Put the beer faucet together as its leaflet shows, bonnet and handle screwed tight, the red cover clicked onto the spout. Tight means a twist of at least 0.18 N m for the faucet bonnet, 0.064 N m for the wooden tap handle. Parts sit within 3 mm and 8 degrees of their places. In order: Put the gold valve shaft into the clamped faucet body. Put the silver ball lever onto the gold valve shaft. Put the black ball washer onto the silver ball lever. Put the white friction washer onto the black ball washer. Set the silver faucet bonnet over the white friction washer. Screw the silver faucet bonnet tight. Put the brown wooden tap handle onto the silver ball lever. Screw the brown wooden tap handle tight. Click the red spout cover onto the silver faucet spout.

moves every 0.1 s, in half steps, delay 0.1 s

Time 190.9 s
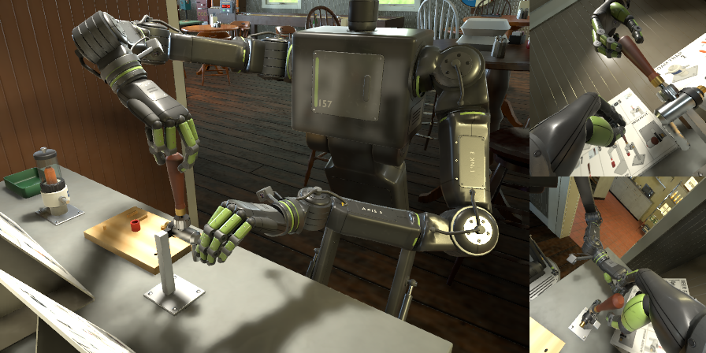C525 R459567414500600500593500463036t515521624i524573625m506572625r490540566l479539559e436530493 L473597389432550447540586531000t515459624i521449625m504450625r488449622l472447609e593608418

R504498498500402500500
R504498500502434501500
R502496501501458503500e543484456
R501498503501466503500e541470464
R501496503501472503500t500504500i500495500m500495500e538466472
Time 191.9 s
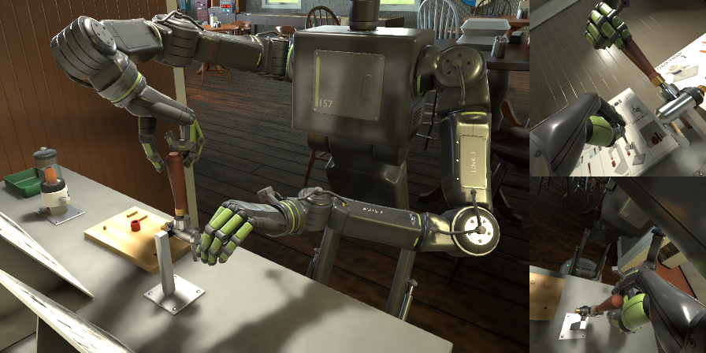C525 R460567413501600500587499550028t515526624i524569626m506569626r490540566l479539559e454525469 L474597389432550447540586531000t515459624i521449625m504450625r488449622l472447609e593608418

Rt500504501i500499500
Rt500504500
Rt500506500
Rt500506500
Rt500503499i500497499m500498499
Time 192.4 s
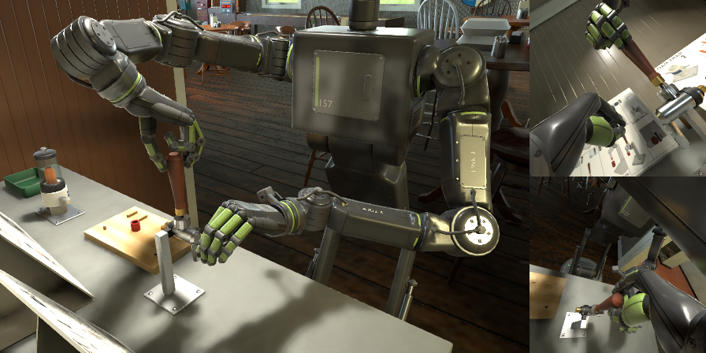C525 R459568413500600500587500550024t515531625i524570626m506571626r490540566l479539559e454525469 L474597389432550447540586531000t515459624i521449625m504450625r488449622l472447609e593608418

Rt501508496i500493498m500494498r500500499l500500499
R502498504t501514494i499490497m500491497r500500497l501500497
Rt502517494i499490498
R502496504500512500500r500500497l501501497
R501496506500538500500r500500497l501500497
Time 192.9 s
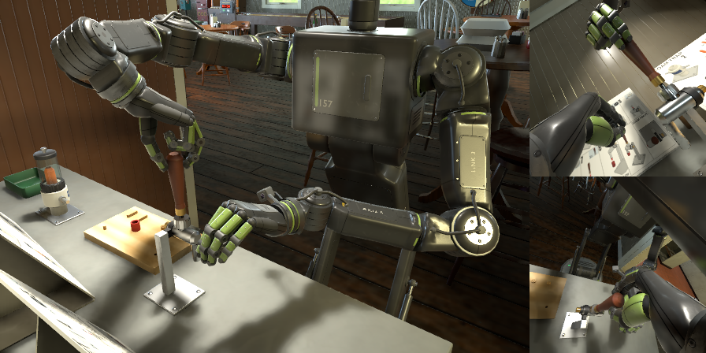C525 R459568413500600500587500550021t515533624i524569625m507569625r490540563l479539557e454525469 L474597389432550447540586531000t515459624i521449625m504450625r488449622l472447609e593608418

R501496506500564500500r500500497l500500498e455488557
R503498507500588500500r500500497l500500498
R505498508499604502500e432498599
R506498506499606502500r500501498l500501498e443494604
R507498504498608499500e460478600
